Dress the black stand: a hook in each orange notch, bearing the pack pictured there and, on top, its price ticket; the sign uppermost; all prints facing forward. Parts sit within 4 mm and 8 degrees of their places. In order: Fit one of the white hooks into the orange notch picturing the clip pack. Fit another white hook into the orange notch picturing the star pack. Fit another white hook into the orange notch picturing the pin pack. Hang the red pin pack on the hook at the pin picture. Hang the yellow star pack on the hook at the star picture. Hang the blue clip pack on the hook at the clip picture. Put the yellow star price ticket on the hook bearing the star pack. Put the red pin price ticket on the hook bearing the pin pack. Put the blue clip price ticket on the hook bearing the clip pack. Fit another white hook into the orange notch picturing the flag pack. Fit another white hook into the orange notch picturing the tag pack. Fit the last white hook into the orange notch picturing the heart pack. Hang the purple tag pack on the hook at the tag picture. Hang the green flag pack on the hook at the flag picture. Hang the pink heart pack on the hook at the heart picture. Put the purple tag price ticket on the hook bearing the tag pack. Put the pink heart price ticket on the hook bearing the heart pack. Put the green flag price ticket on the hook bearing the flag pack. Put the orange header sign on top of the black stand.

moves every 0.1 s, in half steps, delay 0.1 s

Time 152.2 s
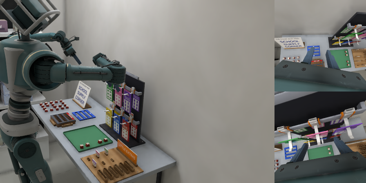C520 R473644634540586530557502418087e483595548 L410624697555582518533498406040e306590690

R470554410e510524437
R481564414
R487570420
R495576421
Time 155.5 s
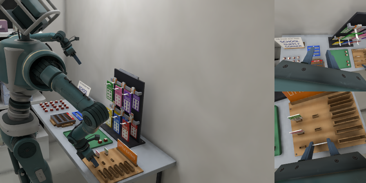C520 R459719551540587530558502418043e469620488 L410624696555582518533499406040e306590690

R507440510
R518424527
R531416544e514458499
R541416557e520462510
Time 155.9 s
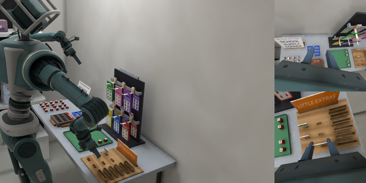C520 R462705555540587530558502418043e469614484 L410624696555582518533499406040e306590690

R544418565498500501500
R543420567
R541420567
R539418565
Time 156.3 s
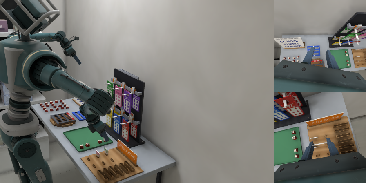C520 R472688568539587529558501418043e473607488 L410624696555582518533499406040e306590690

R537416565500500503500
R533412563e525462544
R530410560
R526408558498500501500
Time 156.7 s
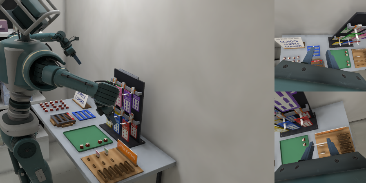C520 R479669582538588529558501419043e478601495 L410624696555582518533499406040e306591690

R522406556
R521404554
R521404554498500501500e513456548
R523406558e513450553
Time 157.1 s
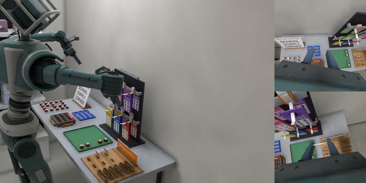C520 R484649593538588528558501419043e482593504 L410624696555582518533499406040e306591690

R525410564
R532418569
R538428574
R547444579500500500500
